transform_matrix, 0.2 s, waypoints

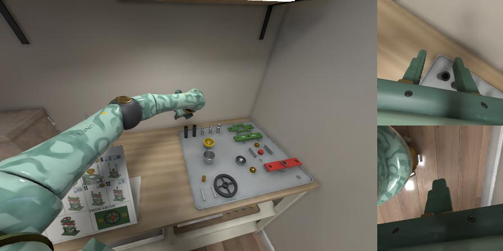R 151 -289 466, 19 -5 -98, 66 -73 17, 0. L 693 282 1012, 38 53 -76, 81 -59 -1, 45. Base. Head 20 38. Camera 137 29 1418, 74 27 -61, 34 -94 0
right matrix: 0.725 0.661 0.194 0.151 0.680 -0.732 -0.047 -0.289 0.111 0.166 -0.980 0.466; gripper: 0.000
left matrix: 0.452 0.809 0.375 0.693 0.611 -0.587 0.530 0.282 0.650 -0.010 -0.760 1.012; gripper: 0.045
base: 0.000 0.000 0.000
head: 0.348 0.662

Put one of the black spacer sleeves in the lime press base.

right matrix: 0.725 0.661 0.195 0.151 0.680 -0.732 -0.047 -0.290 0.111 0.167 -0.980 0.466
left matrix: 0.571 0.615 0.543 0.705 0.446 -0.788 0.424 0.262 0.689 0.000 -0.725 1.002; gripper: 0.044
